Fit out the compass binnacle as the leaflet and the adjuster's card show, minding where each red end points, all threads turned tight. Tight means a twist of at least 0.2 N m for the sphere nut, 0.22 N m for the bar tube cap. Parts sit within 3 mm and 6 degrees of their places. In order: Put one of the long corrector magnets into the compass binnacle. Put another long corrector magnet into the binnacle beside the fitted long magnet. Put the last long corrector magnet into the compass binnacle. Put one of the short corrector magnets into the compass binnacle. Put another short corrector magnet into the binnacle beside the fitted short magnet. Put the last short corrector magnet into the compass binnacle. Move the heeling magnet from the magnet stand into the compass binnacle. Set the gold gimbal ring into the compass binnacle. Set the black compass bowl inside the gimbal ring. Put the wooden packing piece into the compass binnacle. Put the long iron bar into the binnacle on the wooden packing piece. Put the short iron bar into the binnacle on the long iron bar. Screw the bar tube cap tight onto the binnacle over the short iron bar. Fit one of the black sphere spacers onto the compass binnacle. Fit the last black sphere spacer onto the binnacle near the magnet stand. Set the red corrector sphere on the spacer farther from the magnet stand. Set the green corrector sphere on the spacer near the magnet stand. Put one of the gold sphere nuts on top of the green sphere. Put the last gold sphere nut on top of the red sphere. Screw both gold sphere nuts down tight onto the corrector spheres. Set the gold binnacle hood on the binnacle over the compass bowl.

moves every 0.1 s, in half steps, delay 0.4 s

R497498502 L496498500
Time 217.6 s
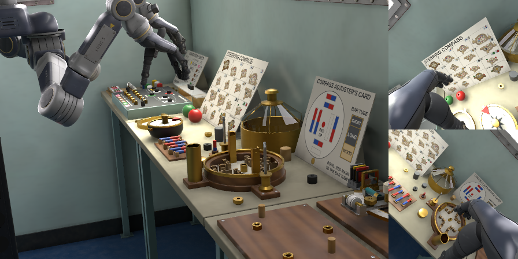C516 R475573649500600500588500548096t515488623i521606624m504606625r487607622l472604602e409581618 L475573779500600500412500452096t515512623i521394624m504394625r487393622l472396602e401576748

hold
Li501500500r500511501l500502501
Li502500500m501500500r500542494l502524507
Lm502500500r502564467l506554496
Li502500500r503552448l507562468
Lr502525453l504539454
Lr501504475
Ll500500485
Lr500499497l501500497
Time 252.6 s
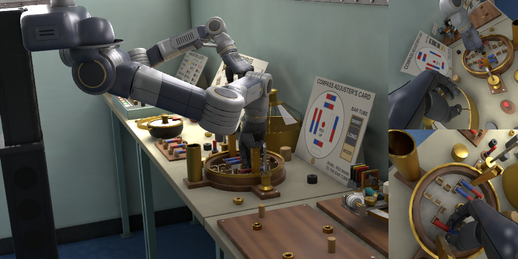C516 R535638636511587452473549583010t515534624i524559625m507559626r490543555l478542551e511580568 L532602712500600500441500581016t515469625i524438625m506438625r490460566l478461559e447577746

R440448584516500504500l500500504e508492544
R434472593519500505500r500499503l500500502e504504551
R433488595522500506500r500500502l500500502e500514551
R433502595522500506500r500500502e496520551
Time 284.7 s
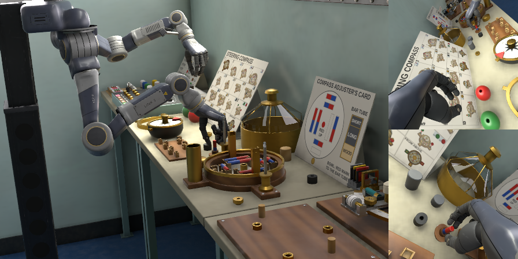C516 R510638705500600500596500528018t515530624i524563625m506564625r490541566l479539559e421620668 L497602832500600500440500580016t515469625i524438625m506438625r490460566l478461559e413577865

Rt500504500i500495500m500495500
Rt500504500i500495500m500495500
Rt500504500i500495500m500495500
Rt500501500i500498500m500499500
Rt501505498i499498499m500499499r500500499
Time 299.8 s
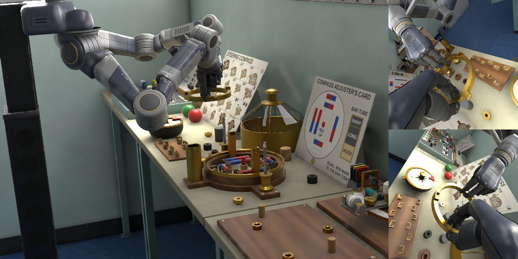C516 R506603713500600500509500600004t515538624i525557625m507557625r490543555l478542551e465594638 L509603752500600500510500600004t514462624i523443626m506443625r490457556l478459551e450571811

B499436499
B500437499
B500439499
B499443500
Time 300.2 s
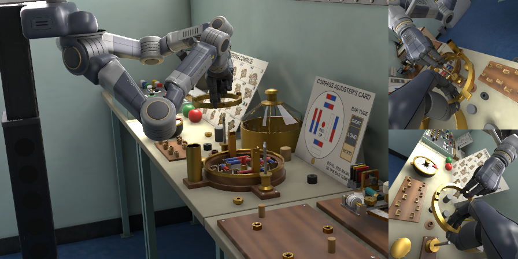C516 R513603687500600500510500600004t515538624i525557625m507557625r490543555l478542551e472594612 L517603725500600500510500599004t514462624i523443626m506443625r490457556l478459551e457571784

R497496502 B499448500
B500453499
B500458499
B499465499
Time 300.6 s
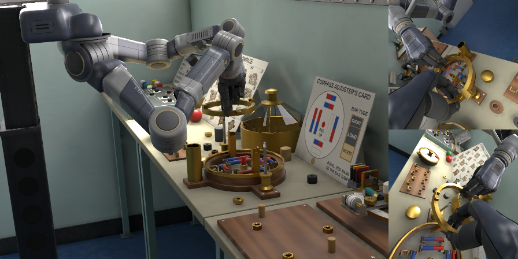C516 R521603659500600500510500600004t515538624i525557625m507557625r490543555l478542551e480594585 L525603697500600500510500599004t514462624i523443626m506443625r490457556l478459551e465571757

B499472500
B500480500
Lt502474488i498515494 B500488500
hold
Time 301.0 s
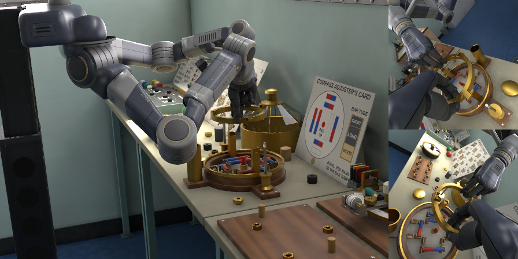C516 R526603640500600500510500599004t515538624i525557625m507557625r490543555l478542551e485594564 L530603678500600500510500599004t514462624i523443626m506443625r490457556l478459551e471571736

hold
hold
hold
Rt503526488
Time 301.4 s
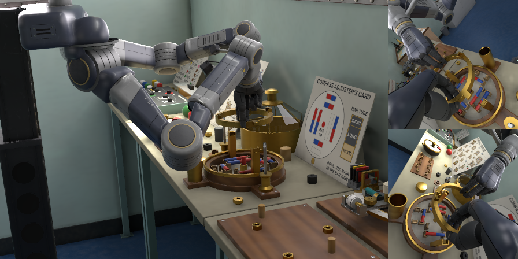C516 R529603628500600500510500599004t515538624i525557625m507557625r490543555l478542551e488594555 L533603666500600500511500599004t514462624i523443626m506443625r490457556l478459551e473571727

hold
hold
hold
hold
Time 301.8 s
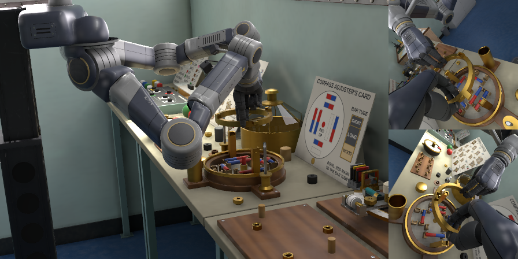C516 R529603630500600500510500600004t515538624i525557625m507557625r490543555l478542551e488594555 L533603668500600500510500599004t514462624i523443626m506443625r490457556l478459551e473571727

R493504504 L493504504
R491516505 L489516504
R490536503500498500500 L487536505500498500500
R490550503 L489550504
